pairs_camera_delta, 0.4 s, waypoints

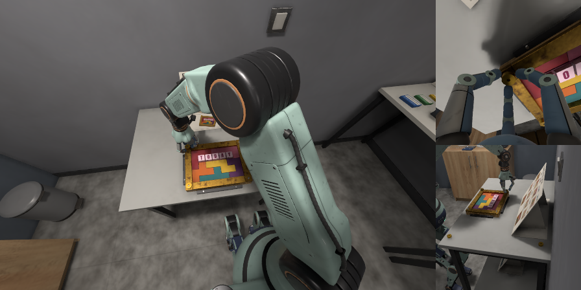R -149 5 708, -1 53 85, 57 70 -43, 30, tips 0 -23 146, 20 12 146, -20 11 146. Base. Camera 656, 0 -53 -85

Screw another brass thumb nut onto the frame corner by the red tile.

position x=+1 y=+0 z=+0 rotation rx=+0.0 ry=+1.0 rz=+1.6 grip=-6 thumb thumb_x=+0 thumb_y=+4 thumb_z=+0 index index_x=-4 index_y=-2 index_z=+0 middle middle_x=+4 middle_y=-2 middle_z=+0 | base forward=+0 left=+0 turn_left=+0.0
